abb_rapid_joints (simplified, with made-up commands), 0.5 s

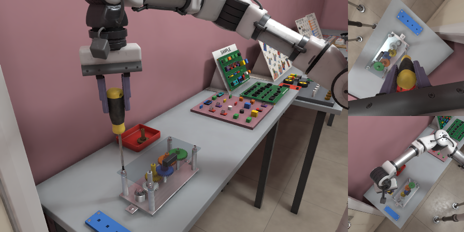R joints -19 114 -87 80 -65 96 121, 493 498 1050, -3 0 -100, 33 94 -1, 33. Torso joints 590. Base. Camera 12 692 1275, 73 -52 -44, -58 -82 1
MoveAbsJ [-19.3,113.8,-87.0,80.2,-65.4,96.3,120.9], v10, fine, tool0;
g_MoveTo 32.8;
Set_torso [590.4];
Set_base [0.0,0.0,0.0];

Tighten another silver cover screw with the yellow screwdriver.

MoveAbsJ [-18.9,115.4,-87.6,80.8,-64.6,95.4,150.2], v20, fine, tool0;
g_MoveTo 23.6;
